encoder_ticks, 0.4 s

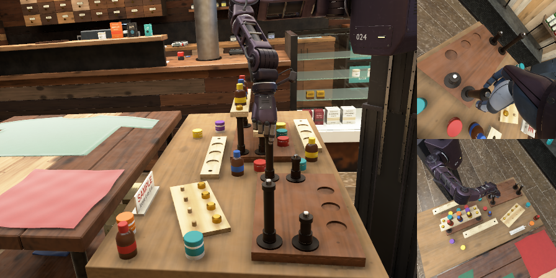R joints 94 29 -124 101 77 -42 28, 463 -53 153, -20 -24 -95, 61 73 -32, 19, tips 12 17 105, 14 60 105, 6 38 53, -8 35 49, -19 35 44. Torso joints 774. Base. Camera 1058 610 477, -48 -81 -34, -84 54 -7
3123,2376,641,3200,2927,1575,2371,19,12,17,105,14,60,105,6,38,53,-8,35,49,-19,35,44,774,0,0,2048

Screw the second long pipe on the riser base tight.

3122,2378,641,3201,2923,1575,2380,12,13,23,105,13,56,105,5,37,62,-8,34,56,-17,33,50,774,0,0,2048
